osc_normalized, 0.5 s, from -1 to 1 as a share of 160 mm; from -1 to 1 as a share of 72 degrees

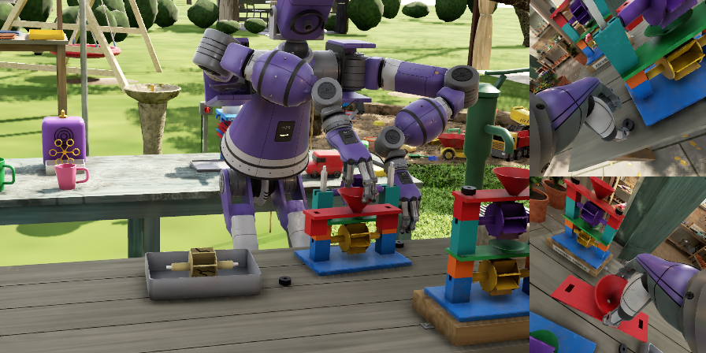R 653 -53 220, 0 10 -100, 100 7 1, 78, tips 15 1 124, 24 95 125, 6 92 125, -10 43 56. L 454 170 61, 0 -1 -100, -100 -7 0, 42, tips 15 -18 124, 24 -75 125, 6 -76 125, -10 -40 66. Base. Camera 2097 -772 665, -91 32 -25, 32 95 4

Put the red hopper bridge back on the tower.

[-0.286, 0.160, 0.625, -0.007, -0.002, -0.008, -0.32, 0.000, 0.000, 0.000, 0.000, 0.000, 0.000, 0.000, 0.000, 0.000, 0.000, 0.000, 0.000, 0.000, 0.000, 0.000, 0.000, 0.000, 0.000, 0.12, 0.000, 0.000, 0.000, 0.000, 0.000, 0.000, 0.000, 0.000, 0.000, 0.000, 0.000, 0.000, 0.000, 0.000, 0.000]
